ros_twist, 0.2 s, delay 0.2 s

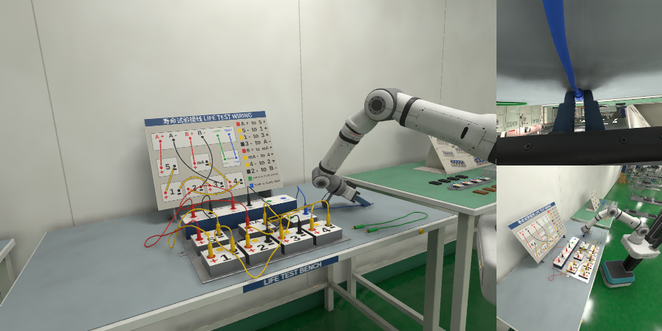R 527 -324 15, -59 -58 -56, 70 -71 -1, 11. Base. Camera 225 874 421, 58 -79 -19, -81 -58 -7

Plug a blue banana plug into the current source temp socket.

twist: {linear: {x: -0.001, y: 0.004, z: 0.187}, angular: {x: 0.01, y: -0.02, z: 0.00}}
gripper: {position: 0.000}
cmd_vel: {linear: {x: 0.000, y: 0.000}, angular: {z: 0.00}}
